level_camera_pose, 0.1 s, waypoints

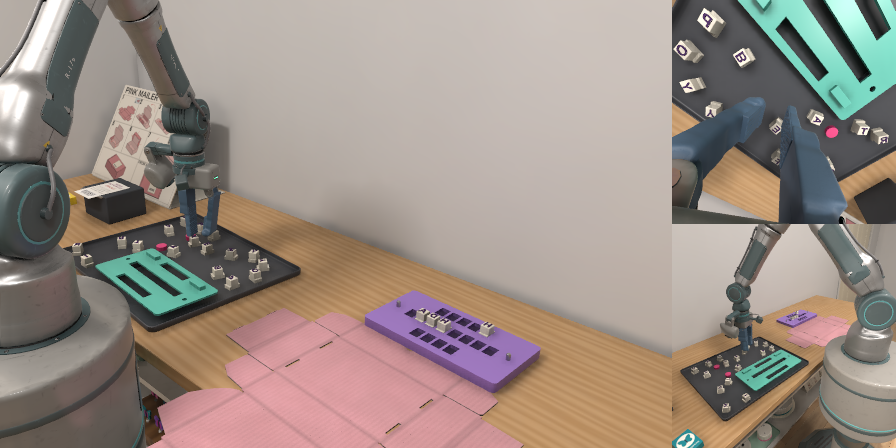R -298 529 1228, 0 100 -1, -95 1 30, 25. Base. Camera 1371, 1 38 92, 100 -2 0
R426632557500600499405501530025 B500500500

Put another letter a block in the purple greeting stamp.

R411636566500600499408500538025 B500499500
